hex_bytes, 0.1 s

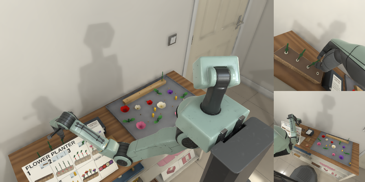R -450 1038 768, -3 100 2, -68 -4 73, 5, tips 19 39 149, 21 73 150, 8 52 89, -13 48 79. Base. Camera 1215, -1 67 74, 100 1 0

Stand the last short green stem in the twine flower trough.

7A780A780800800800F5C800800800800800800800800800800800800800800800
